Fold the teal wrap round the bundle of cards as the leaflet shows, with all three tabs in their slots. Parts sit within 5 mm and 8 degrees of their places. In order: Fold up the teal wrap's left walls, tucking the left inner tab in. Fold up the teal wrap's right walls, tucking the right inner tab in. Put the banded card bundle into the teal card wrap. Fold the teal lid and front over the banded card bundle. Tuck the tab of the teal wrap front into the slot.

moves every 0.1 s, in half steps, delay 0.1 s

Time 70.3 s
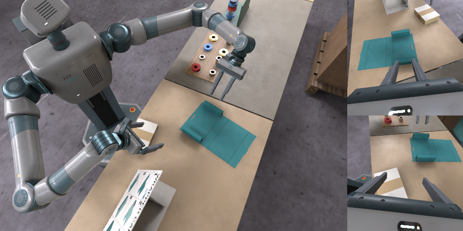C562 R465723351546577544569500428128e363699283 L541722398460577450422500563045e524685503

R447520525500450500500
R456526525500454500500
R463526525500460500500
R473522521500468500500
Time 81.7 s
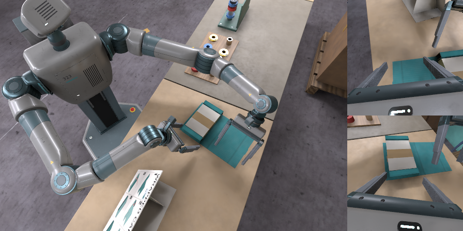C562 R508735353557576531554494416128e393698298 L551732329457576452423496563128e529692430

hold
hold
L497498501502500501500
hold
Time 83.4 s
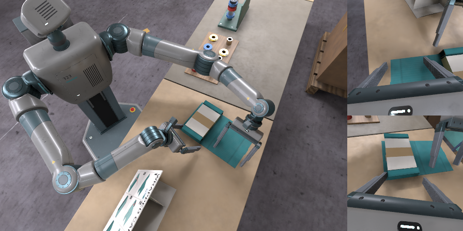C562 R510739353557576531555493416128e394700299 L550738330457577452422495563128e529695430

L484504512
L490498509
L489492504
L489482504501500503500
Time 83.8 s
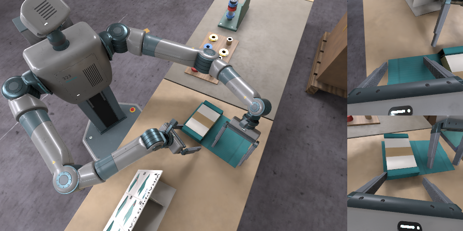C562 R510739353556576533555496417128e394701299 L549740331458577451422497563128e529696434

L489464504
L488448508
L482426512
L474410519
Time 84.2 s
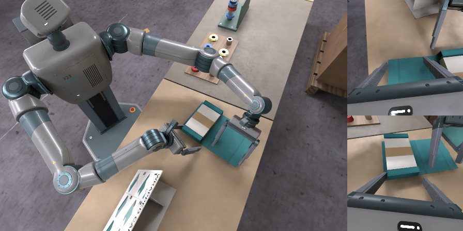C562 R510739353556576534555497417128e394702299 L548735331459577451422497562128e530695435

L464402528
L454402534
L452418536e509464530
L458440530
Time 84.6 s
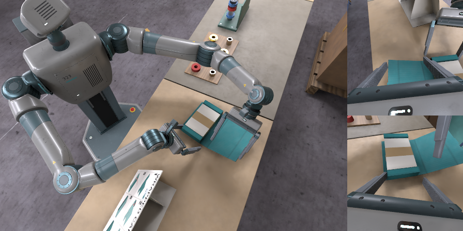C562 R510739353556576534555497417128e394702299 L545721334459577450421498562128e531689440

L483478510
L514514489506502507500
L542552475508502508500
L557578470509502510500
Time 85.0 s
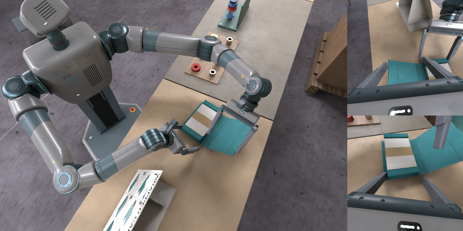C562 R510739353556576534555496417128e394702299 L542715336459577451422497562128e532686442

L560596483507500510500
L551600498508500508500
L533586510
L517564512504500502500
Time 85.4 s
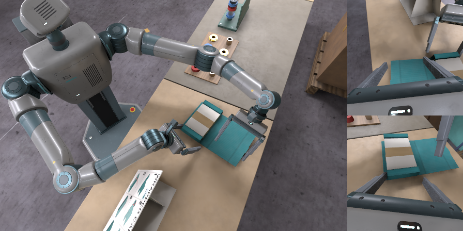C562 R510739353556576534555497417128e394702299 L551728333454576454423490563128e529689429

L507540510
hold
L499506502
hold
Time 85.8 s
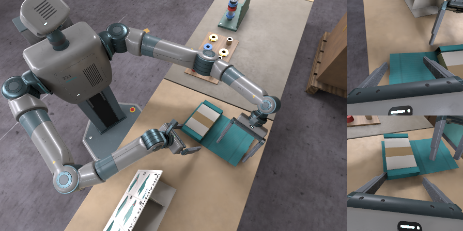C562 R510739353556576534555497417128e394702299 L554737334453576456423489563128e528692427

hold
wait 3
L500500500
hold
hold
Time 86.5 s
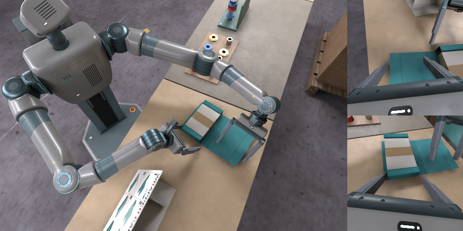C562 R510739353556576534555497417128e394702299 L554737334453576456423489562128e528692427

hold
hold
L492500509500498500500
L486500518499498502500
L487500520
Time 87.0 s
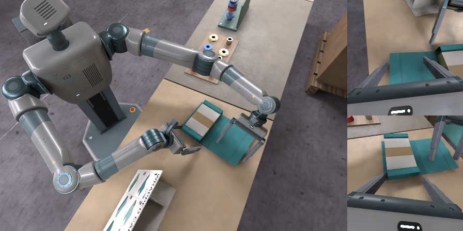C562 R510739353556576534555497417128e394702299 L553737335453576456422489562128e528692427

L489496515499498502500
L492480508
L490460507503500503500
L483430510504500506500
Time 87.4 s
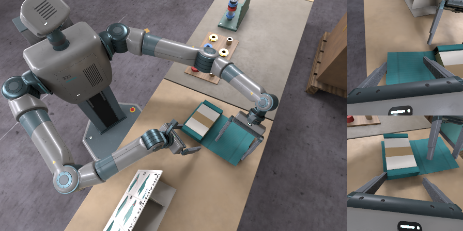C562 R510739353556576534555497417128e394702299 L553735337453576455422488561128e530693433

L476408516507500510500
L464392523509502510500
L453384532509502510500
L442384542508502512500
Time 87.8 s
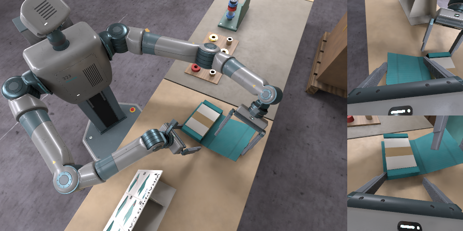C562 R510739353556576534555497417128e394702299 L550722339451575457422484560128e530688434

L432390551510502513500
L425398557510502513500
L421410561510502513500
L418424562
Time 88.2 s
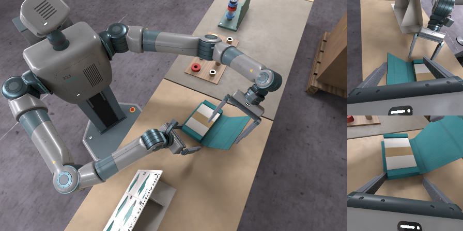C562 R510739353556576534555497417128e394702299 L539705347446575461423476560128e532682441

L415440565
L411454568499500502500
L410468570496500498500e504500591
L407482573492500492500e500500605
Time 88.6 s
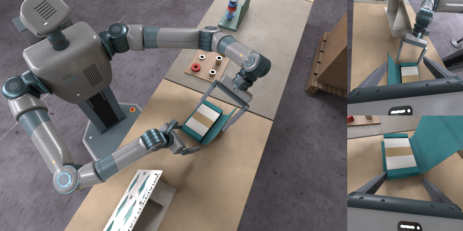C562 R510739353556576534555497417128e394702299 L526696357445574462424474559128e533680453

L404494574490502489500
L402506575487502485500
L402518575486502483500
L405530576487500481500
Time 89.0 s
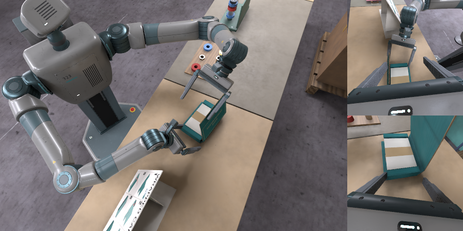C562 R510739353556576534555497417128e394702299 L511695369450575457422483561128e533681471

L414546576486500483500
L446574564488500484500
L484604547489502486500
R501516498490500498500 L524614526493502490500
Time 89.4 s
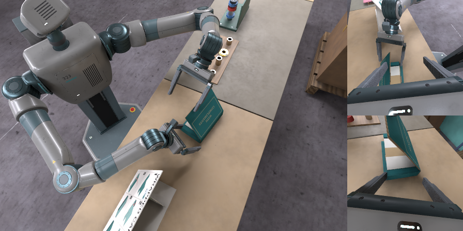C562 R510739353556576534555496417128e394702299 L500703380458576451421496561128e529682490

R502512501 L547608512
R502508501 L537586516
R501502498 L513564525
R496490494493500497500 L494548528
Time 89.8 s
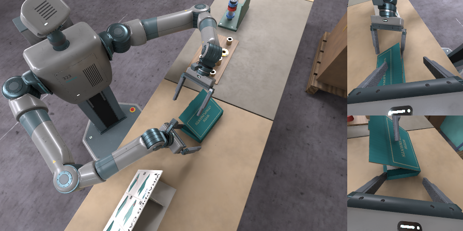C562 R510739354556576533556496417128e394701299 L505719383460576449421500562128e525686499

R489476486 L488542521
R475468473 L487540514
R463462466 L487538510
R464456469501494503500 L489538506499500497500
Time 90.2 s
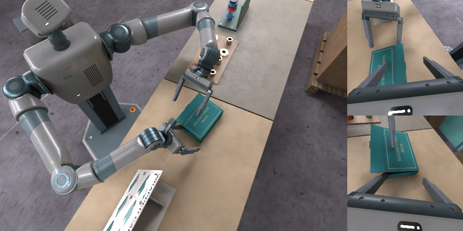C562 R508736351556576531555493417128e393700298 L504727387460576449421500562128e523686504

R478448481508486508500 L491536505
R500442504512476512500 L495526502
R524440530517470516500 L497516501
R551454562521466518500
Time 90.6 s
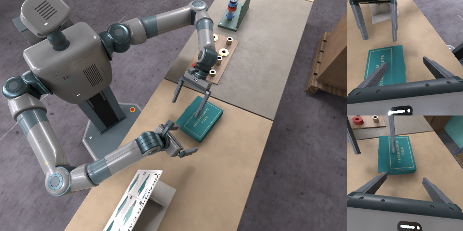C562 R505728349550577539562499422128e391696296 L503731387462576448422503562128e522686507

R571472586521464518500
R572486589517470516500
R560492577514476513500
R537496549
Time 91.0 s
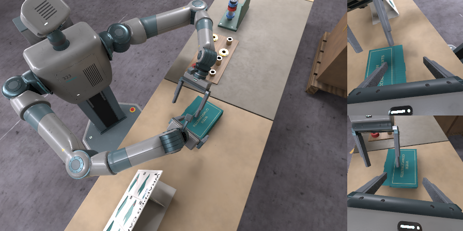C562 R516724361534577555575514435128e409691310 L503731387462576447422505562127e522686507

hold
hold
hold
hold
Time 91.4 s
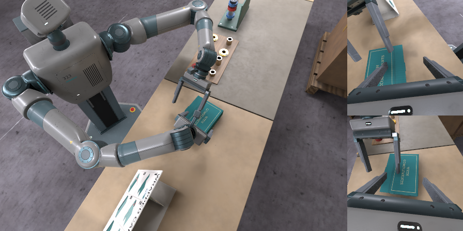C562 R519723365529576558577517439128e416689318 L503731387462576447422505562127e522686507

hold
hold
hold
R500498500
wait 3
R495518502500498500500
